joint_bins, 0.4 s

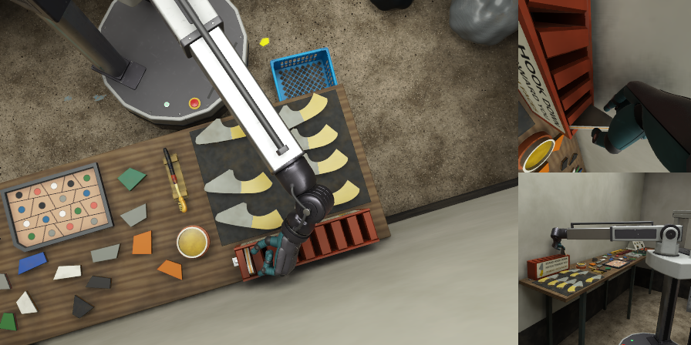R joints 30 85 288 -54 -69 5, 663 -550 983, -66 -49 -57, 69 -70 -19, 15, tips 17 26 121, 14 82 123, 7 32 70, -7 28 65, -17 31 57. Torso joints 698. Base. Camera 623 -453 2144, -4 8 -100, 90 44 0

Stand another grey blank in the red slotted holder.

121 128 66 134 124 137 121 127 112 128 129 137 126 128 130 139 127 128 133 128 127 136 128 128 128 128
